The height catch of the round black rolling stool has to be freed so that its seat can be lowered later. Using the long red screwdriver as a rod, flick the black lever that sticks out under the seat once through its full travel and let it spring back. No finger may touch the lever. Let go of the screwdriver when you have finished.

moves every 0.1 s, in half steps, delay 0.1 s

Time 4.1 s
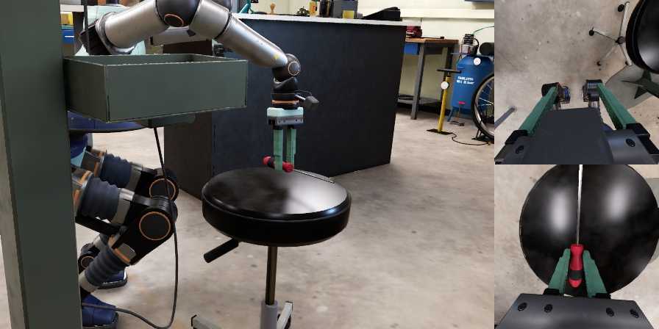C516 R525582530504599489420497440025e465491511 L480547614500600500512500401080e470504682

R418496441469464508500
R412496438469464511500
R412496438469466511500
R411496436467466512500e454486475
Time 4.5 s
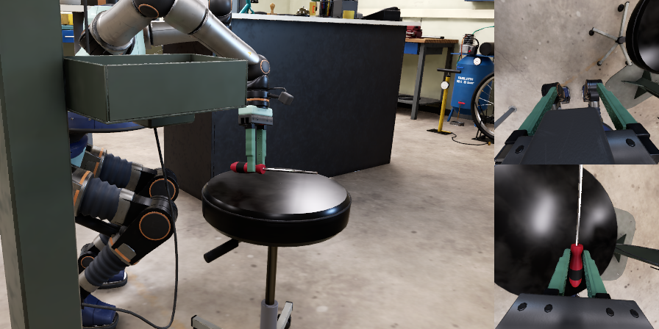C516 R506581517505595468439477424025e454487503 L480547614500600500512500401080e470504682

R411496436467468518500e459488481
R411494436469472519500
R412496438469474519500
R413500439469476516500
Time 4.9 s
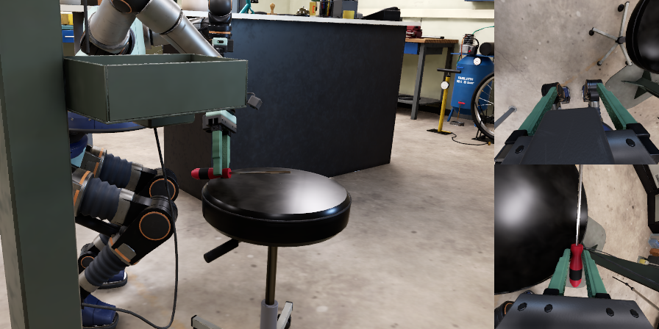C516 R487580503505585447462453421025e444485497 L480547614500600500512500401080e470504682

R419514445476484504500
R426534455485492487500
R447556476499498465500
R468572495514504448500
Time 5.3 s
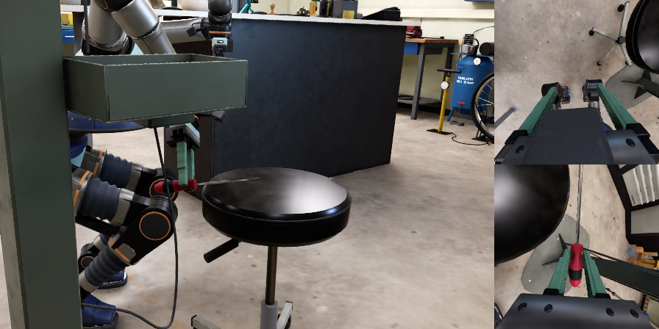C516 R470585492514575436468442425025e436484494 L480547614500600500512500401080e470504682

R483578508525508442500
R491582517532508441500
R495578518536508443500
R495580518539506443500
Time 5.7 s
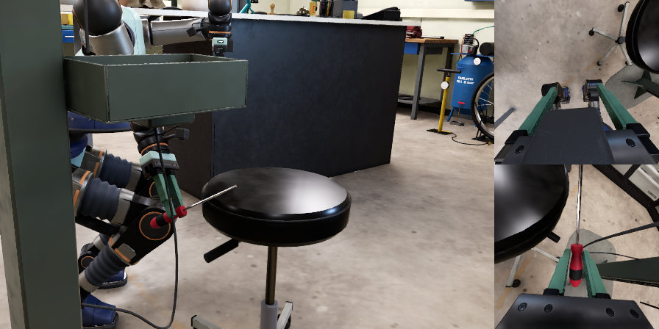C516 R467602494543574449445476420025e430496488 L480547614500600500512500401080e470504682

R500584514539502443500
R507588510536500443500
R517584500524496444500
R526580489511492445500
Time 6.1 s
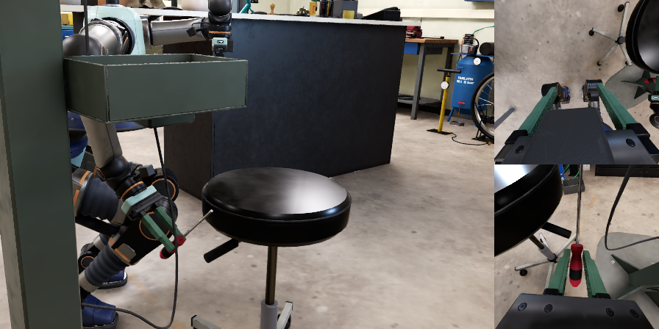C516 R467619495568564465443518420025e423517485 L480547614500600500512500401080e470504682

R531572481497492450500
R537560475485494456500
R533546479484494466500
R523532483486496477500
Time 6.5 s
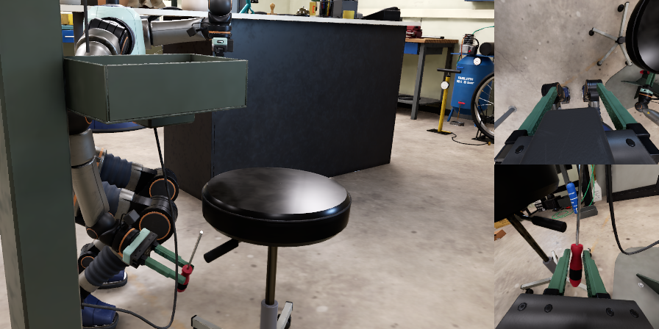C516 R474636491590530470460536416025e412546492 L480547614500600500512500401080e470504682

R514514489492498489500
R506504494
hold
hold
